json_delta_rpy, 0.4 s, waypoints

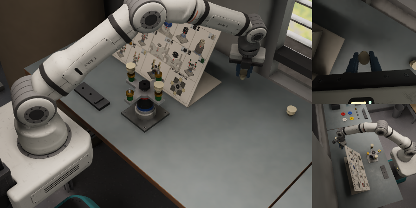R 708 -276 99, 17 11 -98, 52 -85 -1, 25. Base. Camera -301 -833 1068, 50 49 -71, 70 -72 0

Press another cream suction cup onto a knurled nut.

{"arm": {"position": {"x": -135.9, "y": 48.6, "z": 43.6}, "rotation": {"roll": -0.1, "pitch": 1.1, "yaw": -0.6}, "grip": 0.22}, "base": {"forward": 0.1, "left": 0.0, "turn_left": 0.0}}
